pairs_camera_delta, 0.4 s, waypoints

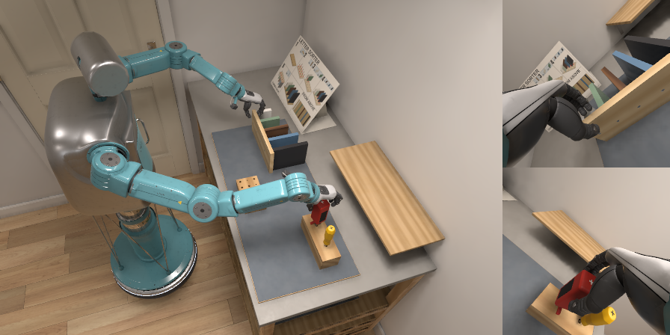R 239 126 1193, 6 57 82, 95 -28 12, 62, tips 15 8 125, 21 85 125, 4 85 125. L 14 -237 1557, 5 60 80, -94 30 -17, 30, tips 15 -24 125, 21 -69 125, 4 -69 126. Base. Camera 1219, 0 -63 -78

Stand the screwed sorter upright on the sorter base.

R: position x=+0 y=-26 z=-32 rotation rx=+0.0 ry=-0.1 rz=+0.0 thumb thumb_x=+0 thumb_y=+0 thumb_z=+0 index index_x=+0 index_y=+0 index_z=-1 middle middle_x=+0 middle_y=+1 middle_z=+0 | L: position x=+0 y=-1 z=-2 grip=-1 thumb thumb_x=+0 thumb_y=+0 thumb_z=+0 index index_x=+0 index_y=+0 index_z=+0 middle middle_x=+0 middle_y=-1 middle_z=+0
